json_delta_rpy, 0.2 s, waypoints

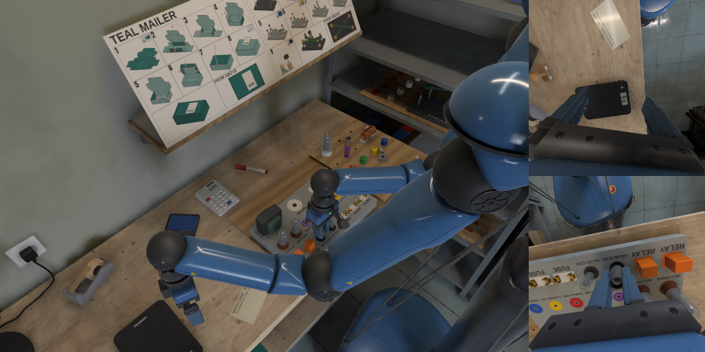R 392 66 907, -1 0 -100, 17 99 0, 22. L 501 495 1046, 0 0 -100, -86 50 0, 94. Base. Camera 85 670 1880, 44 -52 -73, -80 -59 -7

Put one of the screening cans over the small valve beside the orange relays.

{"right": {"position": {"x": 0.0, "y": 0.0, "z": -8.0}, "rotation": {"roll": 0.7, "pitch": -0.6, "yaw": 0.0}, "grip": 0.00}, "left": {"position": {"x": -0.4, "y": -1.0, "z": -0.5}, "rotation": {"roll": 0.0, "pitch": 0.0, "yaw": -0.3}}, "base": {"forward": 0.5, "left": -0.1, "turn_left": 0.0}}
